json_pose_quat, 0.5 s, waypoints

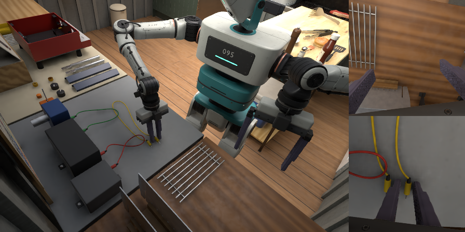R 433 -107 15, 5 21 -98, -97 24 0, 25. L 425 291 268, 21 4 -98, -17 98 0, 128. Base. Camera 895 289 775, -58 -39 -71, -63 77 9
{"right": {"position": [0.433, -0.107, 0.015], "rotation": [0.085, -0.615, 0.781, 0.067], "gripper": 0.025}, "left": {"position": [0.425, 0.291, 0.268], "rotation": [0.105, -0.087, 0.991, 0.010], "gripper": 0.128}, "base": [0.000, 0.000, 0.000]}

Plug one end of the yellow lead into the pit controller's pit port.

{"right": {"position": [0.433, -0.108, 0.025], "rotation": [0.085, -0.611, 0.784, 0.067], "gripper": 0.000}}
